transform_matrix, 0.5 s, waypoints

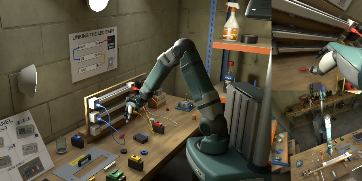R 354 -473 114, 33 4 -94, 8 -100 -2, 23, tips 15 20 124, 15 73 126, 7 44 74. Base. Camera 581 1018 822, -17 -93 -33, -98 18 0
matrix: 0.941 0.080 0.328 0.354 0.070 -0.997 0.042 -0.473 0.330 -0.017 -0.944 0.114; gripper: 0.023; thumb: 0.015 0.020 0.124; index: 0.015 0.073 0.126; middle: 0.007 0.044 0.074
base: 0.000 0.000 0.000

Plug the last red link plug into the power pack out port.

matrix: 0.940 0.154 0.305 0.379 0.145 -0.988 0.052 -0.464 0.310 -0.005 -0.951 0.021; index: 0.015 0.073 0.125; middle: 0.007 0.044 0.073
base: 0.000 0.000 0.001
